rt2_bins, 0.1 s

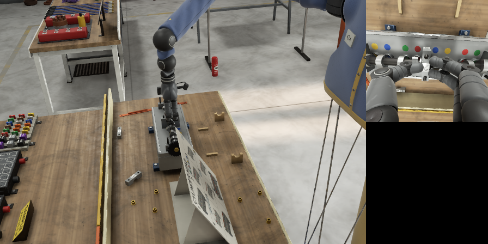R 713 -440 161, 0 -1 -100, 3 100 -1, 10, tips 0 -19 159, 15 14 161, -15 14 161. Base. Camera 873 1090 1081, -12 -84 -52, -98 17 -5

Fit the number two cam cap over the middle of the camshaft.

0 129 128 128 128 128 128 255 128 126 129 128 130 128 128 130 129 128 128 128
